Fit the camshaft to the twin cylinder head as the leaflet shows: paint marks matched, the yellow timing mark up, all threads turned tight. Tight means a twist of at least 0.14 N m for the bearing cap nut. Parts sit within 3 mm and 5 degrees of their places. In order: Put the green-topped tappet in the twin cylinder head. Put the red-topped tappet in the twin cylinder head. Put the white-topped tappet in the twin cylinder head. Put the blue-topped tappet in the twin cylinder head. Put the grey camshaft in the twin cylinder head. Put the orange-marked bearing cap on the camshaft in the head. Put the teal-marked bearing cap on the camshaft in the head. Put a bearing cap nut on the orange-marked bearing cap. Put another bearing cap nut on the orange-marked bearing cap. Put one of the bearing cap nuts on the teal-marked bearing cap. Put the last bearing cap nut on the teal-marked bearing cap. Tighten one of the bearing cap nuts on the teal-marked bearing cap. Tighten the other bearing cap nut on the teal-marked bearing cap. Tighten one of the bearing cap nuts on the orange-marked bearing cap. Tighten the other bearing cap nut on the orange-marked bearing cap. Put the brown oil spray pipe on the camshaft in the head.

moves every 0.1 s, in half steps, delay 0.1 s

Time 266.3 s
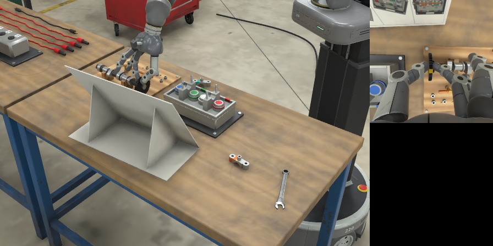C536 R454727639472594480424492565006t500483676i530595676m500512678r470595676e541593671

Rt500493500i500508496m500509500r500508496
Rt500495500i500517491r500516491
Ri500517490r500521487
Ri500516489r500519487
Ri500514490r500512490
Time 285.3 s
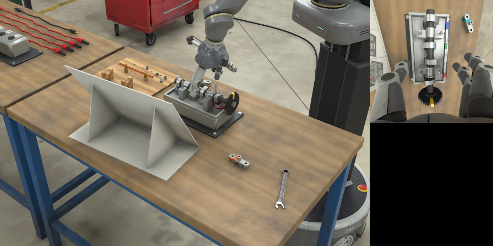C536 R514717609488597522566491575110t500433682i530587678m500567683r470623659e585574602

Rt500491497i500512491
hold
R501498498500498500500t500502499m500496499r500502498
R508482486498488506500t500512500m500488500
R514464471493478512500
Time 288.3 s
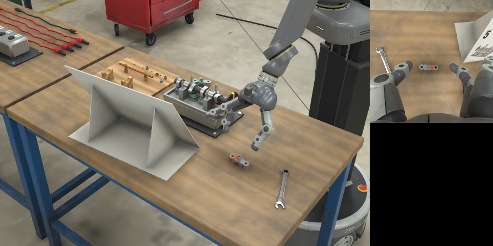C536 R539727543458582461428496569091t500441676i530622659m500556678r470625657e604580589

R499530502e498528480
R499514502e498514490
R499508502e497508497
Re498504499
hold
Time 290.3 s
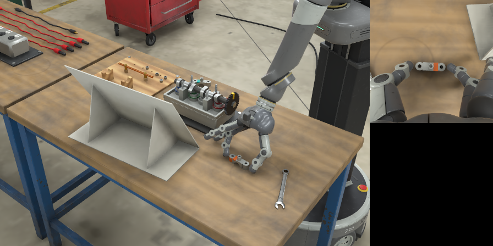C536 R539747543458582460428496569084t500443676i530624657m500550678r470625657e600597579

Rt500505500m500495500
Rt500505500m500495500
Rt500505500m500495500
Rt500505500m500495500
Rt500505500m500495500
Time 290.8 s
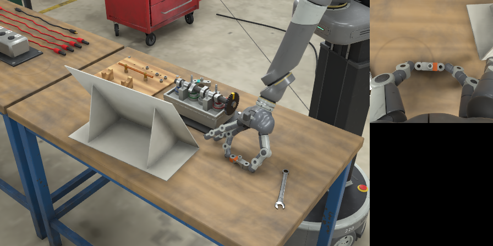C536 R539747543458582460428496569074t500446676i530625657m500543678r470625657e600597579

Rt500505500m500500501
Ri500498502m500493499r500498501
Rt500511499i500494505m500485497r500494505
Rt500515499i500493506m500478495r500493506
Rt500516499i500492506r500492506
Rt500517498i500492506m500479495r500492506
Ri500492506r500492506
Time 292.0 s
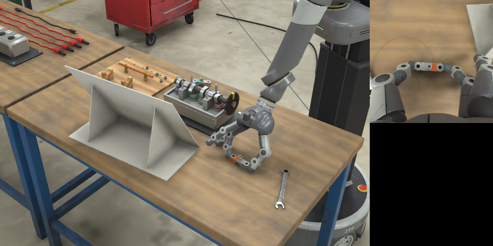C536 R539747543458582461428496569069t500447675i530605671m500539678r470607670e600597578

R500460500i500493503r500493504
R500438500
R500420504497502501500i500496502r500497501e520434536
R499406508492504503500e525426545
R496400516485506505500r500498501e525428549
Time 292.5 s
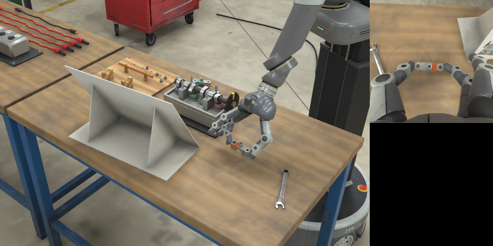C536 R539731544457581460428496570069t500448676i530596676m500539678r470597675e603585584

R494406526479512509500r500497501e527438546
R494420530474516511500e525456534
R491436533470516514500e522474520
R493452534472516516500e517492505
R493462534472518516500e512504492
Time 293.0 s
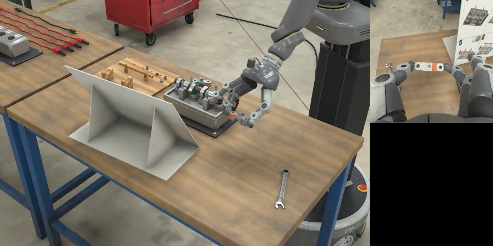C536 R537708551444566449437506578069t500447676i530594677m500539678r470594677e610570596

R491468531473518519500e510516480
R491476531475518520500e510530470
R493480534474518522500e510540461
R493482534476518522500e512548455
R491484537478520521500e517552455
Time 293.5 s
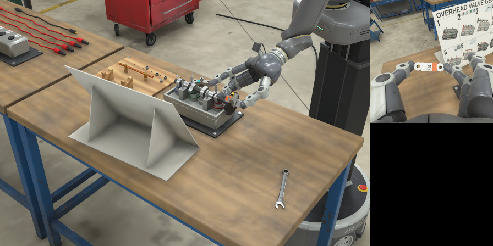C536 R535700559428544447448516584069t500447676i530594677m500539678r470594677e613574591

R489484541480524522500
R490486546486530518500
R489490547490534513500
R486492548495536507500
R484494550500536500500
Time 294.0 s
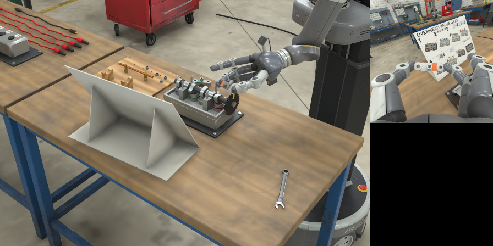C536 R531694573409523464469522593069t500448676i530594677m500539678r470594676e618584583

R485494546503536493500
R487498542505534487500
R488500538506532481500
R487502536507532479500
R488502534505530478500
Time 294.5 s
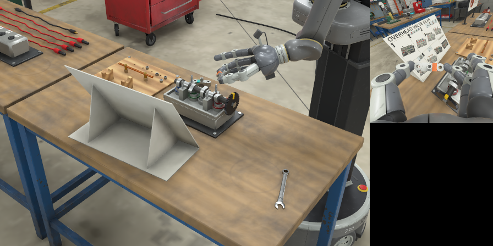C536 R527693585406534496503520598069t500448676i530594677m500539678r470594676e617575589

R489502532504528476500
R488502530503526473500
R488504530503524473500
R489504528503524473500
R489504528501524472500
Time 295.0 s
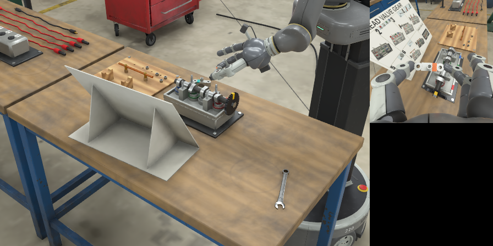C536 R525695595419555520531512594069t500448676i530594677m500539678r470594676e611566600

R489506528499524471500
R487508527497524471500
R487512525497522471500
R489520526496522472500
R489534526495520474500
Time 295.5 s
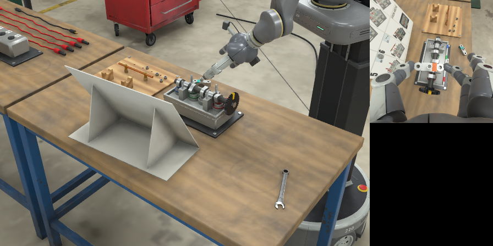C536 R522698602443574535554502584069t500448676i530594677m500539678r470594676e600561610

R490552520496516479500
R493552512497510486500
R498540506
R501524503
R502512501
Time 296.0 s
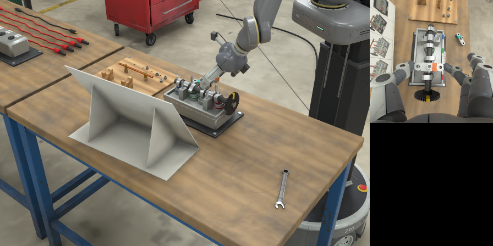C536 R521711606457582538562496578069t500448676i530594677m500539678r470594676e589567609

R502506501500500500500
R500502500
hold
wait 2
R500502500
R500504500
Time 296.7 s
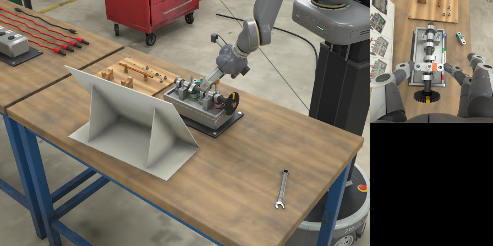C536 R521712606457582538562496578069t500448676i530594677m500539678r470594676e588568608

R500508500500502500500
R500512500
R500514500
R500514500
R500520500
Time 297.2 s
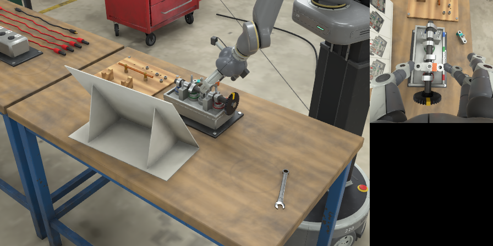C536 R521715606458582539563496578069t500448676i530594677m500539678r470594676e587570606

R500526500
R500528500
R500526500t500512499m500485497
R500516500t500504500m500495500
Rt500499500m500501500
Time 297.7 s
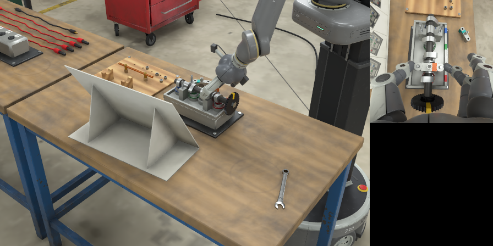C536 R521721606458582539563496578069t500447676i530594677m500540678r470594676e585575601

Rt500497500m500501500
hold
hold
hold
hold
R500478504496494500500
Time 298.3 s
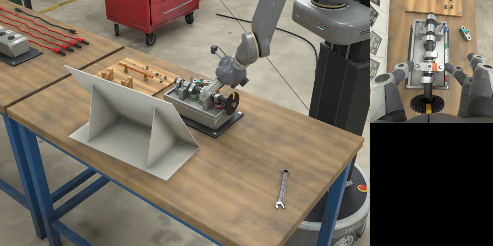C536 R521722606457582538563496578074t500445676i530594677m500542678r470594676e585576601

R498456510494488500500t500498501m500502500
R498452521489482500500
R495460528486474498500t500494500i500515492m500511500r500515492
R495468528486470496500t500494499i500520489m500513500r500520489
R497472529486472496500i500523485m500511500r500522487
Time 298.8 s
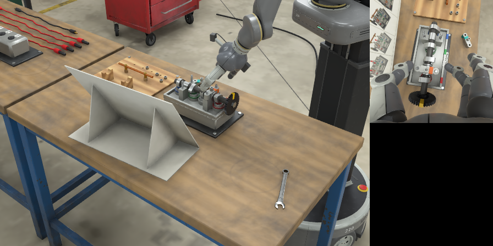C536 R520713610453585525551503586079t500442677i530597675m500545678r470597675e590565611

R498478525486476496500t500499500i500516489m500506500r500517488
R499482523489478495500t500502500i500511491r500511491
R497484523492480494500t500504500i500506495
R496486520492480494500i500502498
R497486518493480495500r500502498
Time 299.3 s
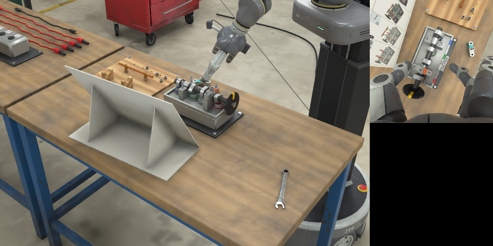C536 R519707616453588504530511595093t500439676i530621660m500556678r470623659e592556624

R497486518493482495500i500505496
R498488516493482495500
R495490517494482493500i500503497
R495488517494482493500
R496490516494482493500
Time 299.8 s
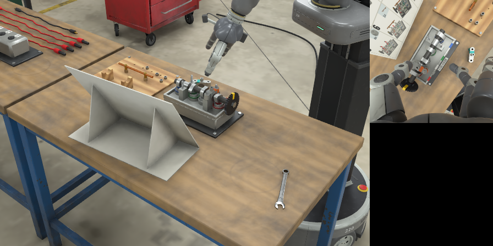C536 R519704621458591491513515598092t500441676i530624657m500556678r470624657e587552643

R497490518494484493500
R494490519494482493500
R494492519494480493500
R496494520495480491500
R495494524496474490500
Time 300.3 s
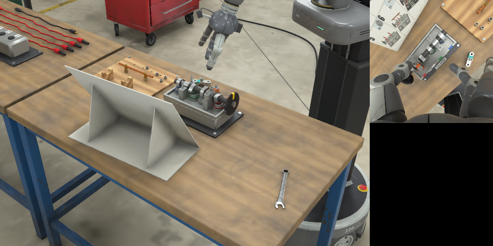C536 R518701626466592481497520598092t500441676i530625657m500556678r470624657e584551660

R493494527496470488500e489508543
R491496531499468487500e486510533
R491498531499466487500e480512528
R493502534501466487500e476514522
R493506532504466486500e472516515
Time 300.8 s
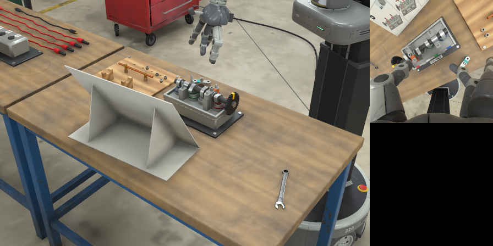C536 R516700633484595472471523593092t500441676i530625657m500556678r470624657e581553671

R492508529507468488500e470518509
R492510529509468489500e469520507
R493514532508468490500e469520502
R493516532510468491500e469520496
R493520527514468493500
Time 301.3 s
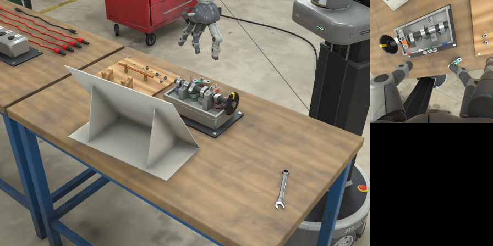C536 R515702642503597475445522581092t500441676i530625657m500556678r470625657e573558674

R493522527515468495500
R495526528515468495500
R495528528516468498500
R494530526515468500500
R496532524517468501500
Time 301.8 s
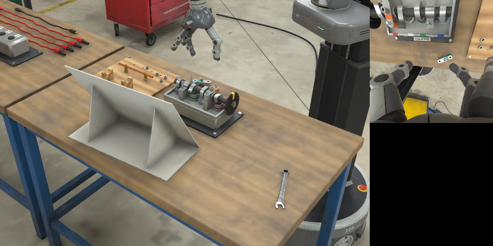C536 R513709651513599491423516562092t500441676i530625657m500556678r470625657e565564671

R497536527518468503500
R497540527517470507500
R497542527518470510500
R498544525518470510500
R497550523516472509500
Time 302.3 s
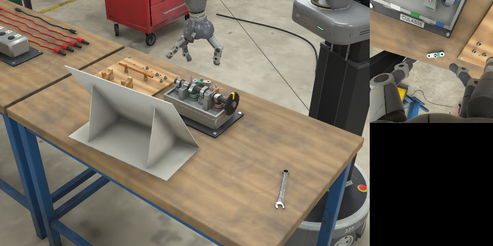C536 R512720659509599510407505537092t500441676i530625657m500556678r470625657e559569664

R500558522513474510500
R500552515510482508500
R500540504
R502526501
R500512500
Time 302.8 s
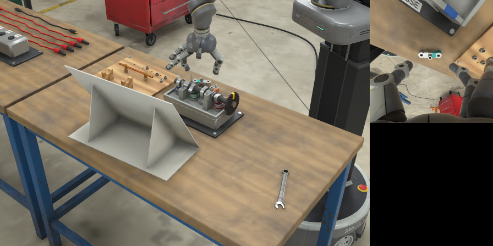C536 R512734664500598521402496519092t500441676i530625657m500556678r470625657e552576655

R502504501
hold
R500500500
hold
hold
R500516500500498500500e491512501
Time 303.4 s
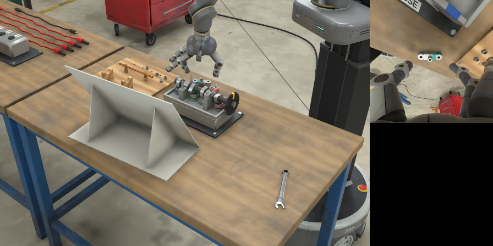C536 R512735664500598521402496519092t500441676i530625657m500556678r470625657e551577654

R499532502e483524495
R499536502e480528490
R498534499502500501500e481526488
R501532498
R500528500
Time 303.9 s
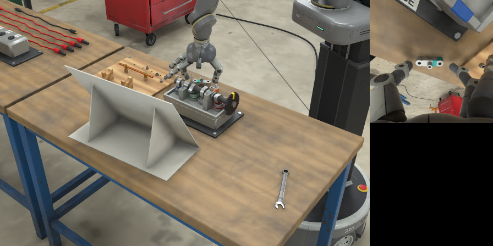C536 R511744664500598522402496518092t500441676i530625657m500556678r470625657e547583652

R500516500
hold
hold
Rt500504500m500496500
Rm500495500
Rt500504500m500495500
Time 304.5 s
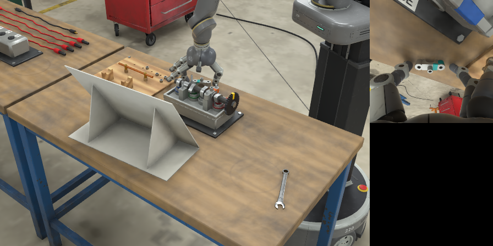C536 R511746664500598522402496518091t500441676i530625657m500556678r470625657e545586651

Rt500504500m500495500
Rt500505500m500495500
Rm500495500
Rt500505500m500495500
Rt500505500m500495500
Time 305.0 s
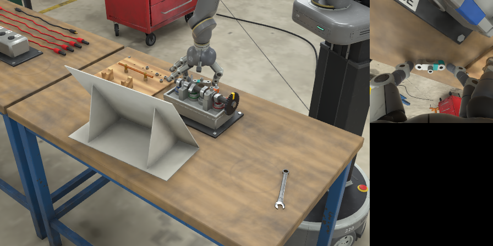C536 R512746664500598522402496518081t500444676i530625657m500548678r470625657e545586651

Rt500505500m500495500
Rt500505500m500495500
Rt500505500m500495500
Rt500501500m500499500
Rt500507500i500497503m500492499r500497503
Rt500512499i500493506m500483497r500494505
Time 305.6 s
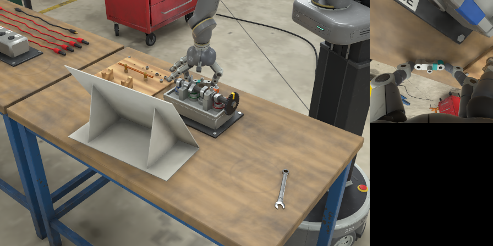C536 R512746664500598522402496518072t500447676i530625657m500542678r470625657e545586651

Rt500516498i500493506m500479495r500493506
Ri500492506r500492506
Rt500517498i500492506m500479495r500492506
Ri500492506r500492506
Ri500492505r500492505
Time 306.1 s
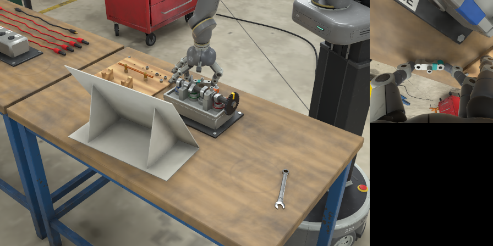C536 R512746664500598522402496518069t500448675i530615665m500540678r470615664e545586651

R497498501499500502500i500492505r500492505
R498476499499504502500i500492505r500492505
R498450495499510502500i500492505r500492505
R495434485500520500500i500493504r500492504
R494432478501530498500
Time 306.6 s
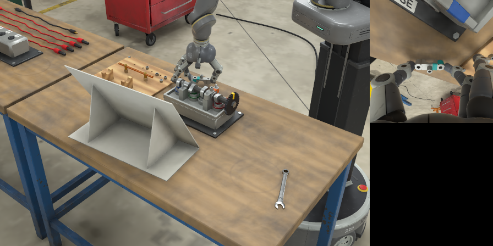C536 R511741664500598521403495522069t500448675i530603673m500540678r470603672e548582652

R491434475500536500500r500495502
R489438474500536500500
R491442475501536498500
R491446475501536498500
R490450476501536498500
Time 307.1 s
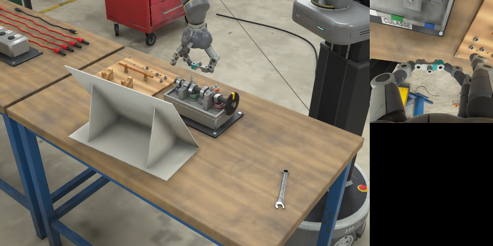C536 R509723657507598520415495552069t500448675i530599675m500540678r470596675e556572652

R490454476500536500500
R491458475498536499500
R490462476499536497500
R490464476501536498500
R493468475500536500500e505494498
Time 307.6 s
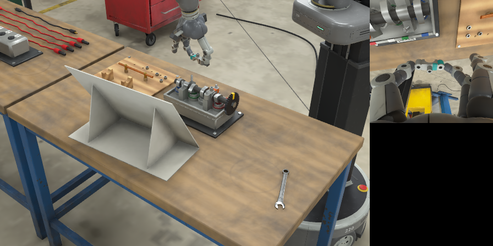C536 R506710650514598516438496579069t500448675i530599675m500540678r470596676e561568651

R492472477500534500500e504496502
R489476478500534500500
R491480475500536500500
R491482475500536500500
R492486477498536499500
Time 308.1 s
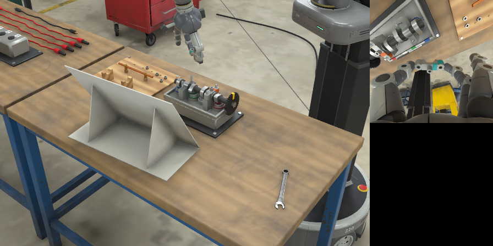C536 R504703643518598511469495595069t500448675i530599675m500540678r470596676e562567649

R492490477498536499500
R492496477500534500500
R492498477500534500500
R491500475498536499500
R490504476498536499500
